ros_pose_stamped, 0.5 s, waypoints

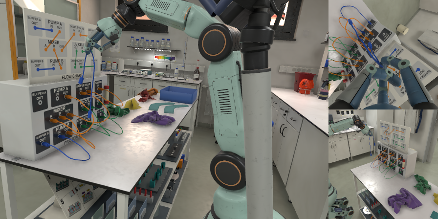R 531 -56 437, 65 20 -73, 70 20 68, 11, tips 0 29 102, 4 0 143, -8 4 146. Base. Camera 25 657 455, 26 -93 -25, -95 -29 8
pose: {position: {x: 0.5308, y: -0.0561, z: 0.4370}, orientation: {x: 0.560, y: 0.743, z: 0.296, w: 0.218}}
gripper: {position: 0.0115}
thumb: {thumb_x: 0.0000, thumb_y: 0.0285, thumb_z: 0.1018}
index: {index_x: 0.0041, index_y: 0.0003, index_z: 0.1434}
middle: {middle_x: -0.0077, middle_y: 0.0035, middle_z: 0.1459}
base: {forward: 0.0000, left: 0.0000, turn_left: 0.000}

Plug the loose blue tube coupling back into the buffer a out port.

pose: {position: {x: 0.4727, y: -0.1439, z: 0.4188}, orientation: {x: 0.551, y: 0.749, z: 0.299, w: 0.214}}
gripper: {position: 0.0000}
thumb: {thumb_x: 0.0000, thumb_y: 0.0284, thumb_z: 0.1019}
index: {index_x: 0.0022, index_y: 0.0014, index_z: 0.1434}
middle: {middle_x: -0.0021, middle_y: 0.0009, middle_z: 0.1431}
base: {forward: -0.0003, left: 0.0001, turn_left: 0.000}
